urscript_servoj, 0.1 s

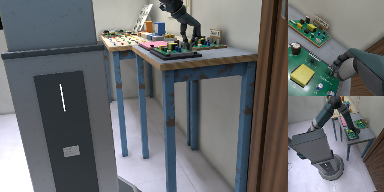R joints 83 44 115 -16 13, 151 -533 854, 14 1 -99, -6 -100 -1, 5, tips 14 37 124, 23 56 125, 6 57 124. Torso joints 673. Base. Camera -891 -63 993, 92 -22 -31, -25 -97 -6
servoj([1.4433, 0.7660, 2.0051, -0.2722, 0.2351])
rq_move(243)
set_thumb([0.014, 0.037, 0.124])
set_index([0.023, 0.056, 0.125])
set_middle([0.006, 0.057, 0.124])
set_torso([0.673])
set_base([0.000, 0.000, 0.0000])

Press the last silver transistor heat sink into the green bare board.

servoj([1.4426, 0.8095, 1.9870, -0.2907, 0.2349])
rq_move(255)
set_thumb([0.017, 0.056, 0.117])
set_index([0.022, 0.048, 0.122])
set_middle([0.006, 0.049, 0.121])
set_base([0.000, 0.000, -0.0003])
